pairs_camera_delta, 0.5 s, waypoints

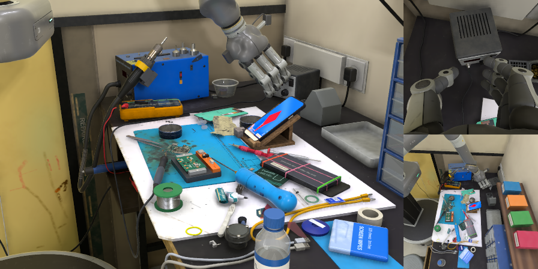R 178 -147 1237, 52 66 55, 46 33 -83, 54, tips 0 -40 176, 30 36 178, 0 37 178, -30 37 178. Base. Camera 381, -1 -93 -37

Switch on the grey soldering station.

position x=-3 y=+0 z=-2 rotation rx=+0.0 ry=-0.6 rz=-0.4 thumb thumb_x=+0 thumb_y=+0 thumb_z=+0 index index_x=+0 index_y=+1 index_z=+0 middle middle_x=+0 middle_y=+0 middle_z=+0 ring ring_x=+0 ring_y=+0 ring_z=+0 | base forward=+0 left=+0 turn_left=+0.0
